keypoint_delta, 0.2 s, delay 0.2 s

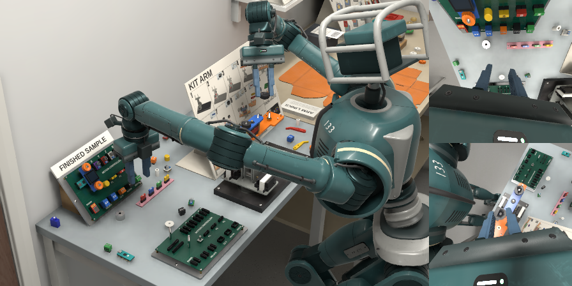R 134 837 1538, 7 85 -51, -99 0 -12, 24. L -194 1005 1394, 0 100 1, 75 0 66, 37. Base. Camera 1935, 0 54 84, 100 0 0

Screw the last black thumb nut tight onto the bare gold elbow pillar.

R493510491489499497509498499 L500500500 B500500500
